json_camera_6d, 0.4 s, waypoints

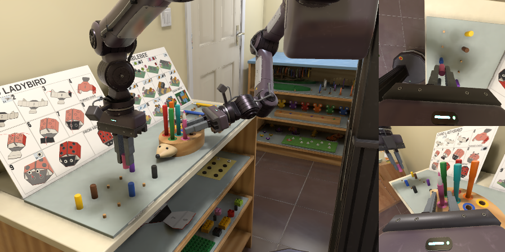R -7 7 1023, -93 33 -15, -27 -34 90, 26. L -154 79 776, 3 93 36, -87 -15 46, 15. Base. Camera 468, -3 -93 -36
{"right": {"position": [-0.007, 0.007, 1.023], "rotation": [-0.248, -0.878, -0.410, -0.273, -0.343, 0.899], "gripper": 0.026}, "left": {"position": [-0.154, 0.079, 0.776], "rotation": [-0.488, 0.328, -0.809, -0.872, -0.153, 0.464], "gripper": 0.015}, "base": [0.000, 0.000, 0.000]}

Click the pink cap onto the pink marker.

{"right": {"position": [0.034, -0.021, 1.052], "rotation": [-0.392, -0.848, -0.357, -0.200, -0.301, 0.933], "gripper": 0.026}, "left": {"position": [-0.130, 0.043, 0.810], "rotation": [-0.489, 0.329, -0.808, -0.872, -0.153, 0.465], "gripper": 0.000}, "base": [0.000, 0.000, 0.000]}
